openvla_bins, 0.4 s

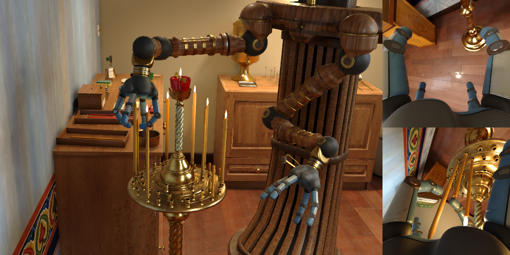R -193 2 1615, -10 99 -7, 99 9 -15, 27, tips 0 -24 163, 142 0 161, 0 23 163, -139 0 163. L 350 297 1728, -59 79 -17, -62 -31 72, 195, tips 0 110 179, 110 0 179, 0 -110 179, -110 0 179. Camera 852, 4 -94 -34

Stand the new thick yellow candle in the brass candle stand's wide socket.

128 112 123 127 129 130 36 128 128 128 129 128 127 128 129 128 126 128 126 128 128 128 128 128 128 255 128 128 128 128 128 128 128 128 128 128 128 128
